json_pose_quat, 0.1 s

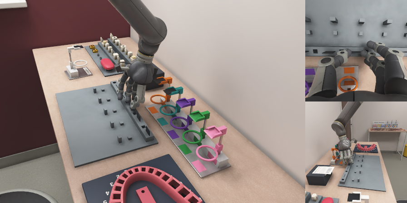R 565 285 915, -24 -9 -97, -50 87 4, 25, tips 0 -26 177, 30 39 178, 0 23 179, -30 38 178. Base. Camera 722 -516 1463, -8 83 -56, 99 12 4
{"arm": {"position": [0.565, 0.285, 0.915], "rotation": [0.131, 0.259, -0.957, 0.014], "gripper": 0.025, "thumb": [0.000, -0.026, 0.177], "index": [0.030, 0.039, 0.178], "middle": [0.000, 0.023, 0.179], "ring": [-0.030, 0.038, 0.178]}, "base": [0.000, 0.000, 0.000]}

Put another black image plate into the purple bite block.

{"arm": {"position": [0.565, 0.285, 0.919], "gripper": 0.011, "thumb": [0.000, -0.015, 0.173], "index": [0.030, 0.038, 0.178], "middle": [0.000, 0.005, 0.172]}}
